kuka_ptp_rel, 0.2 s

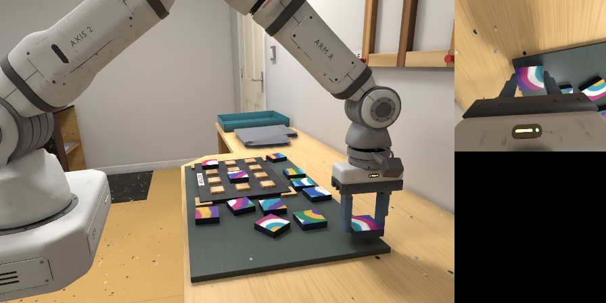R joints 11 50 86 0 44 -91, 665 -122 848, 1 0 -100, -98 18 -1, 53. Torso joints 509. Base. Camera 311 -566 1156, 21 94 -28, 97 -23 -6

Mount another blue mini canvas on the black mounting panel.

PTP_REL {A1 -1.29, A2 -2.98, A3 2.63, A4 -0.12, A5 0.31, A6 12.98}
GRIP(45.2)
